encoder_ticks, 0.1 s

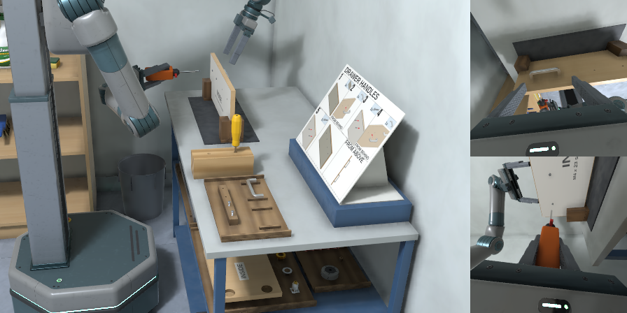R joints 24 -3 -108 95 -76 -81 14, 356 261 141, 86 48 15, 2 26 -97, 42. L joints 87 29 -96 78 108 -98 -132, 598 194 218, -43 0 -90, 0 -100 0, 120. Torso joints 753. Base. Camera 160 -1990 902, 19 87 -45, 98 -20 3
2316,2014,819,3129,1188,1131,2203,42,3038,2382,951,2931,3275,929,550,120,753,0,0,2048

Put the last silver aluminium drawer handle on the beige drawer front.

2318,2014,819,3132,1191,1130,2200,31,3069,2367,956,2916,3301,902,555,120,752,0,0,2048
